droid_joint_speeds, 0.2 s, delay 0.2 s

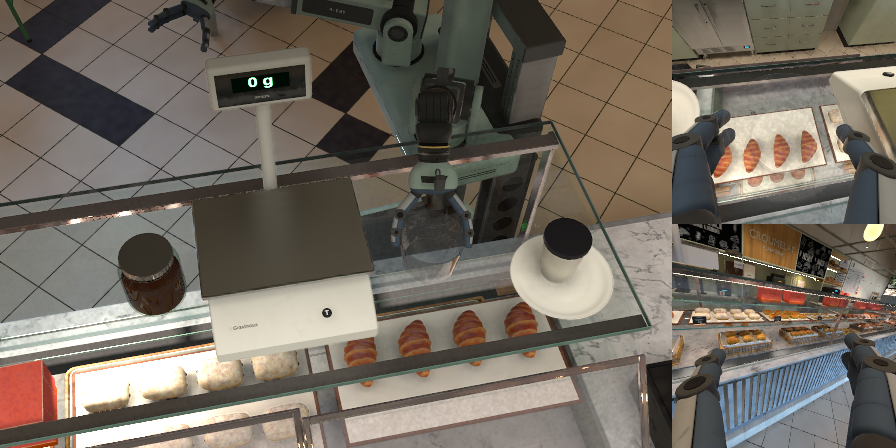R joints 26 97 93 84 -78 -4, 658 -201 1251, 62 78 -7, 78 -59 21, 126, tips 0 -75 146, 12 74 147, -12 74 147. L joints 60 132 195 -9 -91 100, 324 723 1433, 19 64 -74, 96 -29 0, 115, tips 0 68 146, 12 -66 147, -12 -62 147. Torso joints 694. Camera 765 1555 2711, -17 -57 -80, -96 29 0

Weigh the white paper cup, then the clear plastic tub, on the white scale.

[0.00, 0.00, 0.000, 0.00, 0.00, 0.00, 0.00, 0.000, 0.000, 0.000, 0.000, 0.000, 0.000, 0.000, 0.000, 0.000, -0.09, 0.18, 0.108, 0.30, -0.12, -0.33, 0.21, 0.000, 0.000, 0.000, 0.000, 0.000, 0.000, 0.000, 0.000, 0.000, 0.000]
